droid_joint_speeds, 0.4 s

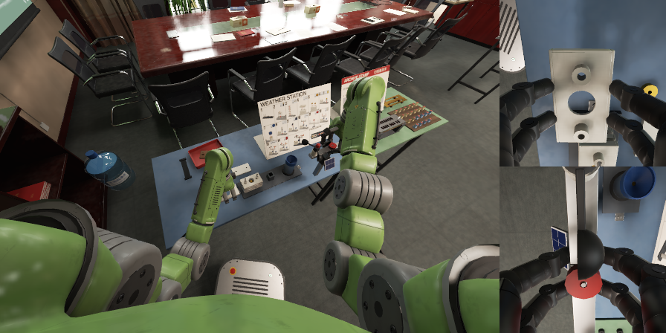R joints 10 21 72 19 121 147 81, 595 -287 274, -1 0 -100, 86 51 -1, 16, tips 18 -15 145, 18 17 145, -18 17 145, -18 -16 145. L joints -9 -13 36 93 113 155 -27, 430 145 103, 1 1 -100, 86 50 1, 51, tips 19 32 146, 18 -35 146, -18 -34 146, -18 33 146. Torso joints 753. Base. Camera 105 7 808, 56 6 -83, 10 -99 0

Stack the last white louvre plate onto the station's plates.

[0.00, 0.00, 0.00, 0.00, 0.00, 0.00, 0.00, 0.99, 0.000, 0.000, 0.000, 0.000, 0.000, 0.000, 0.000, 0.000, 0.000, 0.000, 0.000, 0.000, -0.31, 0.50, 0.27, -0.70, -0.28, 0.31, 0.02, 0.71, 0.000, 0.000, 0.000, 0.000, 0.000, 0.000, 0.000, 0.000, 0.000, 0.000, 0.000, 0.000, 0.000, 0.000, 0.000, 0.000]
